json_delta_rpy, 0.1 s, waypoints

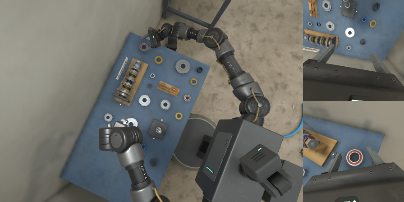R 727 -468 51, 63 44 -65, 57 -82 0, 76. L 572 95 404, 0 0 -100, 0 100 0, 110. Camera 467 -16 1231, 5 -10 -99, -91 -41 0

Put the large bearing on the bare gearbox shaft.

{"right": {"position": {"x": -1.9, "y": 0.5, "z": 0.4}, "rotation": {"roll": 0.0, "pitch": -0.1, "yaw": -0.3}}, "left": {"position": {"x": -0.8, "y": 0.1, "z": 0.3}, "rotation": {"roll": 0.0, "pitch": 0.0, "yaw": 0.1}}}
